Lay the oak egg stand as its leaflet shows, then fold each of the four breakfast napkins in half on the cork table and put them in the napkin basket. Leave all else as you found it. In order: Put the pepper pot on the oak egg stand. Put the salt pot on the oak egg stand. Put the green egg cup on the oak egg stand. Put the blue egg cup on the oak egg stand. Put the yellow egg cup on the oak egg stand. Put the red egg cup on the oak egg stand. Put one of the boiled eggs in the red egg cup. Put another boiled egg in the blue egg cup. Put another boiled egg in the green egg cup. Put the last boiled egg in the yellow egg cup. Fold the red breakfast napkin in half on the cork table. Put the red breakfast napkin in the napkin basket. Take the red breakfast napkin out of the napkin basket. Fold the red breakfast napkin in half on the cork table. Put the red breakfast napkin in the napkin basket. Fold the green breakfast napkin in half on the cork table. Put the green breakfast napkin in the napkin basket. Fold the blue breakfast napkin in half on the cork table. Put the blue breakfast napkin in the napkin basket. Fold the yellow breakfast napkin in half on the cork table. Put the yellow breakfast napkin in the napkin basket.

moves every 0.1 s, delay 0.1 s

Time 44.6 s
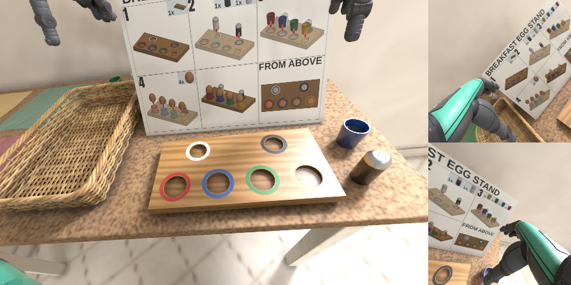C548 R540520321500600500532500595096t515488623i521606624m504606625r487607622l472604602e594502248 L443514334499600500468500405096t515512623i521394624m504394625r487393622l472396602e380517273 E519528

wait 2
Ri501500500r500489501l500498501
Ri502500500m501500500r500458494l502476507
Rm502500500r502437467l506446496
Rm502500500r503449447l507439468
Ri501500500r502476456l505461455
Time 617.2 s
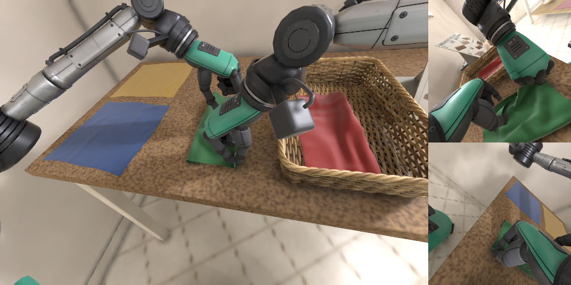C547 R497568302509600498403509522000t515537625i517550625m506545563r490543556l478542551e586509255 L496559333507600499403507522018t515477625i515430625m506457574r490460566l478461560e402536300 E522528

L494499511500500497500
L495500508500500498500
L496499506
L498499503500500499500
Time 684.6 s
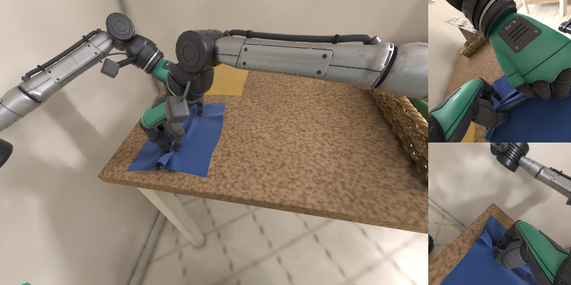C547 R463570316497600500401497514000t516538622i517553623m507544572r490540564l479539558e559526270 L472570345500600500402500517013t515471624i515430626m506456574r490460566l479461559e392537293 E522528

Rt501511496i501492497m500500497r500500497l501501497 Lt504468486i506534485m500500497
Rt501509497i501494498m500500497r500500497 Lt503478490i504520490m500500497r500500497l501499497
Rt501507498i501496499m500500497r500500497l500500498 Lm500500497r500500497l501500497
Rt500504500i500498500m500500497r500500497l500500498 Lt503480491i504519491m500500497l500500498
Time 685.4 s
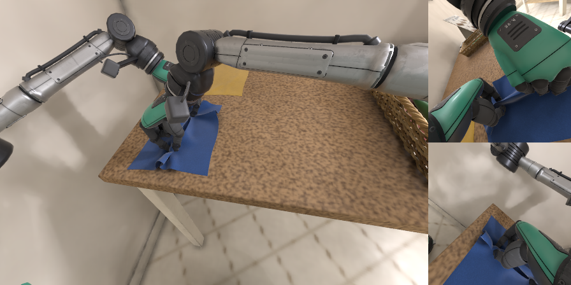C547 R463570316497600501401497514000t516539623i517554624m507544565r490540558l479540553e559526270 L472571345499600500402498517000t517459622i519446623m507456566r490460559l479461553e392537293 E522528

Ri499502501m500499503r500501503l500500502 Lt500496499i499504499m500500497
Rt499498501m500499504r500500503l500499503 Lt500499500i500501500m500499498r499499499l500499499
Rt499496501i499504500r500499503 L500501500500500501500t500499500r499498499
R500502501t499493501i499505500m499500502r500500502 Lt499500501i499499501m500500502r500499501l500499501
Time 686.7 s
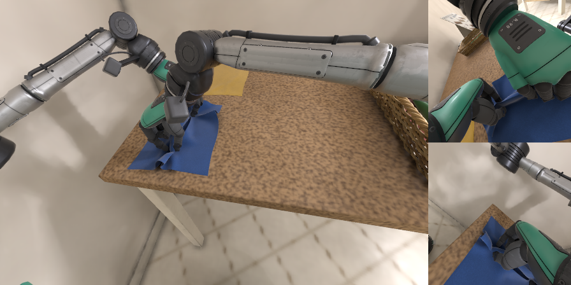C547 R462570316496600501401496514003t515534624i515561625m506543574r490541566l479539559e559526270 L472571345496600500402496517000t516462624i517445624m507456571r490459564l479461557e393537293 E522528

Lt500494498i500504499m500500499r500500499l500500499
Rt500490502 Lt501491497i501507498m500500497r500500497l501499498
hold
Lm500500497r500500497l501499498
Lm500500497r500500497l500500498
Rt500490502 Li501507498m500500497l500500498
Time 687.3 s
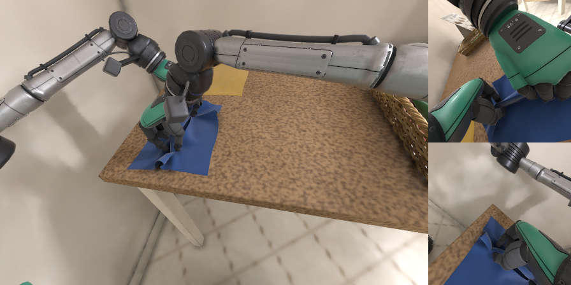C547 R462570316496600501401496514004t515533624i515561625m506543574r490541566l479539559e559526270 L472571345497600500402497518000t516461624i517446624m507456569r490459561l479460555e393537293 E522528

Lm500500497r500499497l500500498
Lt500491497m500500497l500499498
Ll500499498
Rt500491502 Lt500490497m500499498r499499498
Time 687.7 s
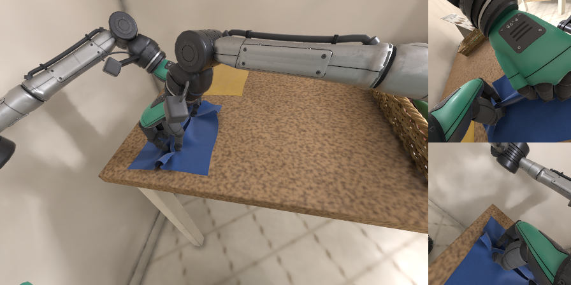C547 R462570316496600501401496514004t515533624i515561625m506543574r490541566l479539559e559526270 L472571345497600501402497518000t516461624i517447624m507456565r490459558l479459553e393537293 E522528

Lt501490497l500499499
Lr500499499
Li501507497
Rt500491502 Lr500499500
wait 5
Rt500492502
hold
hold
hold
Rt500491501
hold
hold
hold
hold
Rt500492501
hold
hold
hold
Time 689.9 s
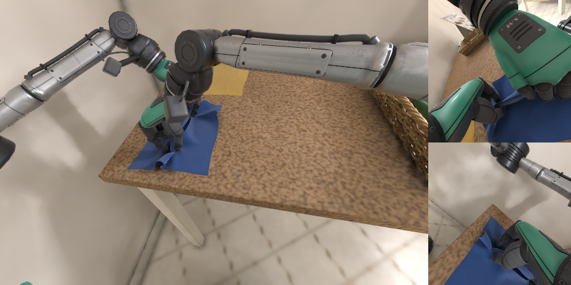C547 R462570316497600501401496514004t515533624i515561625m506543574r490541566l479539559e559526270 L472571345497600501402497518000t515461624i517447624m507455563r490457556l478458551e393537293 E522528

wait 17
Rt500493501
hold
hold
Rt500493502
hold
hold
hold
R501502501
hold
R502501501
hold
hold
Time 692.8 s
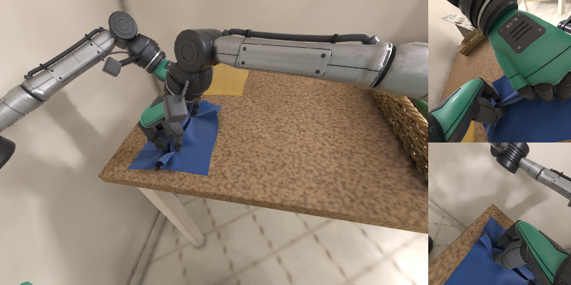C547 R462570316497600501401497514005t515532625i515561625m506543574r490541566l479540559e559526270 L472571345497600500402497518000t515461624i517447624m507455563r490457556l478458551e393537293 E522528

R501500500t499495501
hold
Rt499497500
hold
Rt500500499
hold
Rt500502500
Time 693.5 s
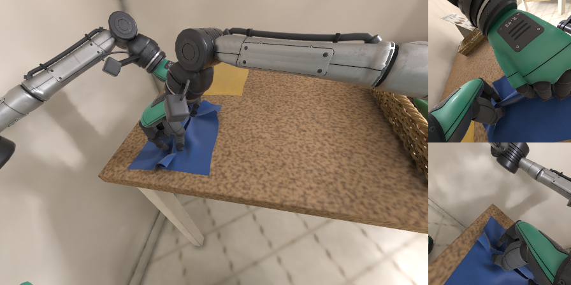C547 R463570316497600501401497514008t515529625i515561625m506543574r490541566l479540559e559526270 L472571345496600500402496518000t516461624i517447624m507455563r490457556l478458551e393537293 E522528

R500501501t500503500
Rt500503500
Rt500504499
hold
Rt500504499
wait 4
R500501501
hold
hold
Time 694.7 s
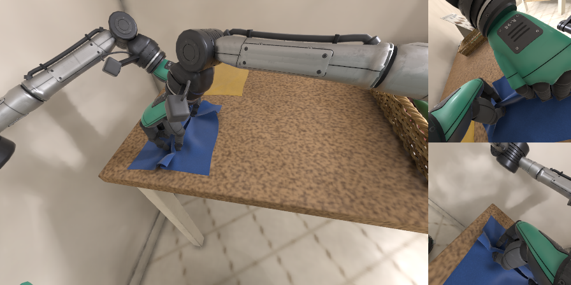C547 R463570316497600501401497514003t515534624i515561625m506543574r490541566l479540559e559526270 L472571345496600500402496518000t515461624i517447624m507455563r490457556l478458551e393537293 E522528

R499501500t499500500
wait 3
R501500500
R501499500 L499501501
R501497501500501500500 L500500501
R501495501 L500499501
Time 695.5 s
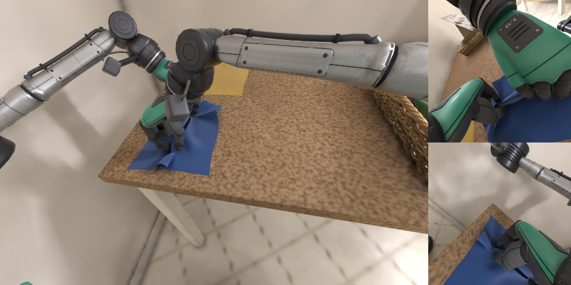C547 R463570316497600500401497514004t515533624i515561625m506543574r490541566l479540559e559526270 L472571345496600500402496518000t515461624i517446624m507455563r490457556l478458551e393537293 E522528

R502494500500501500500t500499500 L500498500500501500500
R502494499500501499500 L500498500500501499500
R502494499500501499500 L500497500
R501495499500501500500
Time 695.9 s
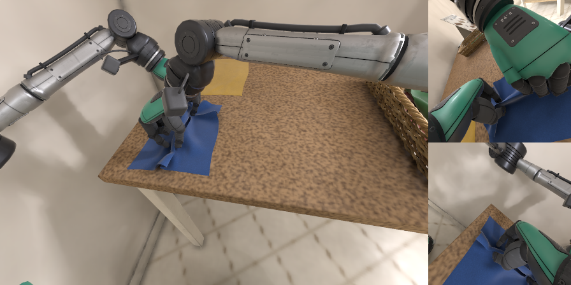C547 R464567316498600501401498516004t514533624i515561625m506543574r490541566l479540559e559524270 L472570345497600500402497518000t515461624i517446624m507455563r490457556l478458551e393537293 E522528

R501496499500501500500 L500498499500501500500
R501497500
R500498500
hold
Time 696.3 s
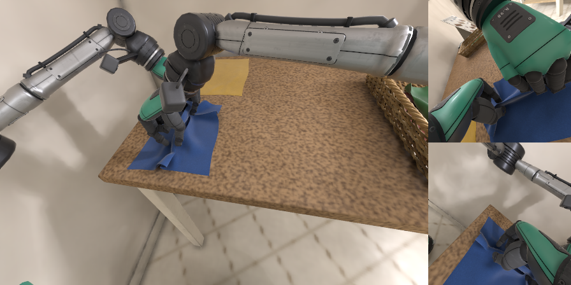C547 R464566316498600501402498517005t514532624i515561625m506543574r490541566l479540559e560523270 L472569345497600500402497519000t515461624i517446624m507455563r490457556l478458551e393537293 E522528

hold
hold
hold
hold
R500500499
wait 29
R500499500500501500500t501498500i500502500 L500498500
Rt501493500i500508500 L500496501500500499500t501494498i501504499m500500501r500500501l501501501
R500498501500501499500t500492500i499509500 L499495502500501499500t500504500i500495501m499501505r500502504l500501501
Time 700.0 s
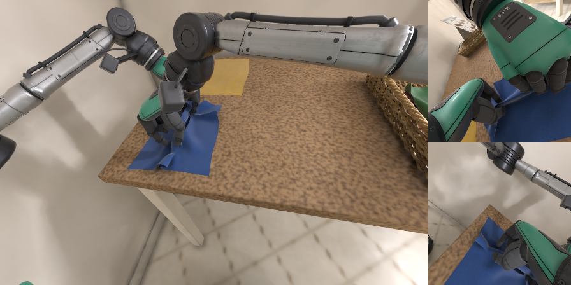C547 R464566316498600500402498518006t515531624i516562625m506543574r490541566l479540559e560523270 L472569345497600500402497519000t515461624i517446624m507455563r490457556l478458551e393537293 E522528

R500498502500502499500 L499494502t500513500i499486501m499501509r500503508l501503505
R499498503500502499500 L499493503500501499500t499516501i498484501m500501506r500501505l500502505
R499497503500502499500i500501500 L499492503500501499500r500500503
R500497503t500499500 L499493503500501499500i499495500m500500502r500500502l500500502
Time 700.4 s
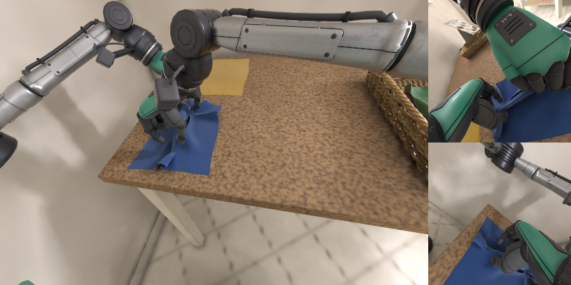C547 R464565317499600500402499520017t515525624i515570625m506543574r490541566l479540559e559522270 L472567346499600500402499520010t515471624i516435625m506456571r490460563l479461555e394536294 E522528

R500498502500502500500 L499494502500501499500r500500502l501500502
R500499501 L499495502m500500502r500500502
R500499501 L500496501500501500500m500500502r500500502l500500502
L500498500
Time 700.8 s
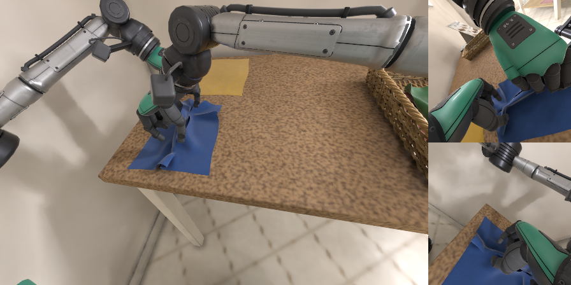C547 R464564318499600500403499522018t515524624i515570625m506543574r490541566l479540559e558522270 L471564347500600500402500522019t515477625i515430625m506456572r490459565l479461558e395536295 E522528

L500499500t500499500l500500501
hold
hold
R500500498t500496500i500503500 L500500498t500503500i500498500
R500500497t500491500i500509500 L501500496t500508500i500492500
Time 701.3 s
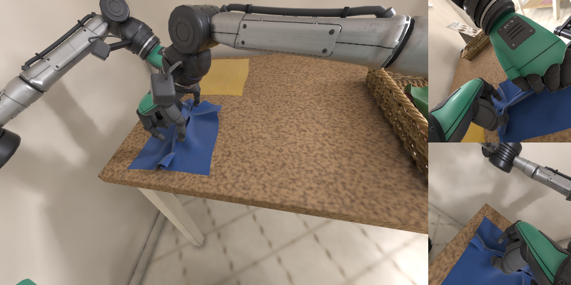C547 R464564318499600500403499522018t515524624i515570625m506543574r490541566l479539559e558522270 L471564347500600500403500522018t515476625i515430625m506457574r490459566l478461559e395536295 E522528

R500500496t500487500i500512500 L501500495t500513500i500488500
R499501495 L501501493
R499501494500500501500e505496498 L501501492
R500502493e506497498 L501501491
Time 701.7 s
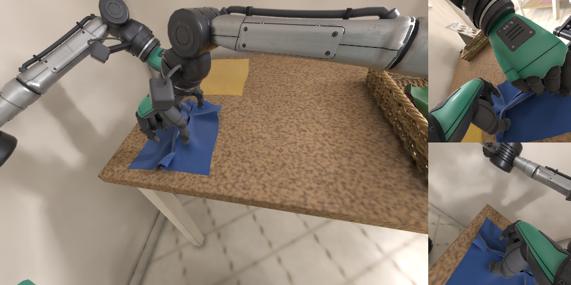C547 R464565316499600500403499522036t515511624i515582625m506543574r490541566l479540559e559521269 L472564344500600500403500523036t515488625i515418625m506456574r490459566l478461559e394536294 E522528

R500502493501500501500 L502502491
R500503493 L502503491
R500505495500500501500 L501504492
R499506496 L500505494
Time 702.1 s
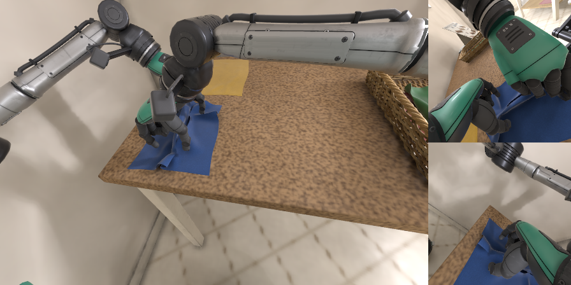C547 R464566313498600501403497522038t514510624i515582625m506543574r490541566l479540559e561521269 L472566341500600500403500523037t515489625i515418625m506456574r490459566l478461559e392536292 E522528

R500506498 L501507496
R500506498 L500509497
R500506499 L500508498
R500505499 L500506499
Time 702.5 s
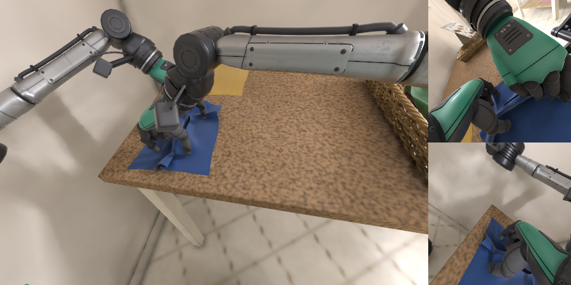C547 R463569312497600501403497522038t514510624i515582625m506543574r490541566l479540559e562522269 L472569339500600500403500522037t515489625i515418625m506456574r490459566l478461559e391537291 E522528

R500504500 L500505500
R500503500 L500504500
Rt501501500
hold
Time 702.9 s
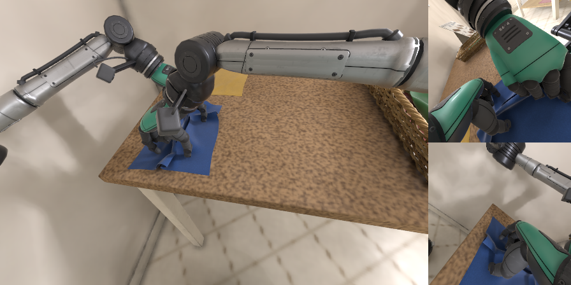C547 R463570313497600501403497522038t514510624i515582625m506543574r490541566l479540559e562523269 L472571339500600500403500522037t515489625i515418625m506456574r490459566l478461559e391537291 E522528

Lt501500500
Rt501501501
Rt501498501i500503500 Lt501502500i500497500
R501502499t501492501i500508500 L501501499t501508500i500491500
R502503499t501484500i500513500 L503502499t501516499i500483499
R504503499t502476498i500516500 L504502499t501523498i501477498
R505503499t503472495i500515499 L503501499t501526495i501480497
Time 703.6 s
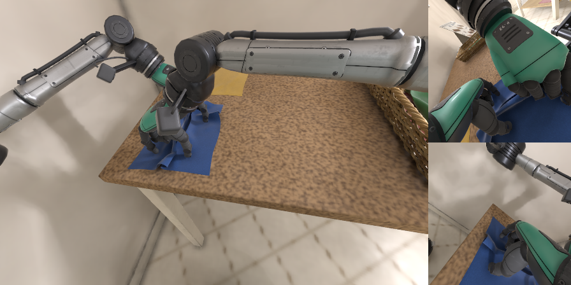C547 R463570312497600501403497522043t514509625i515590625m506543574r490541566l479540559e562523269 L473571339500600500403500523046t515495625i515410625m506456574r490459566l478461559e391537291 E522528

R505503500t502474492i500509498 L503501500t501521493i501492498
R504502500 L503500500t501510496i500501500
R503500499t500494497 L503499499t499497502
R503499499t499507503i500503499 L503499499t499492504
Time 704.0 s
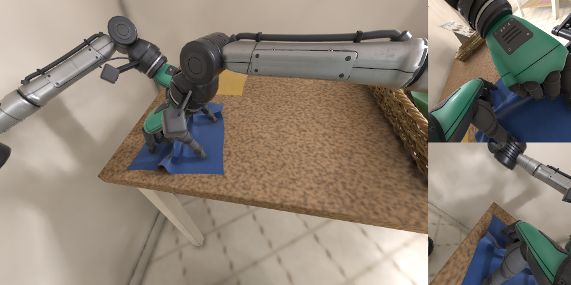C547 R465571312497600501403497522080t517478619i515603625m506543574r490541566l479540559e564523268 L474571339500600500403500523080t516521619i516395624m506456574r490459566l478461559e392538291 E522528

R503500499t499511505 L503500499t500492503
R503500499t499509504 L503500499t500496501i500495498
R503500499t499505502 L503500499t500498501
R503500499t499505502 L503501499i499493497
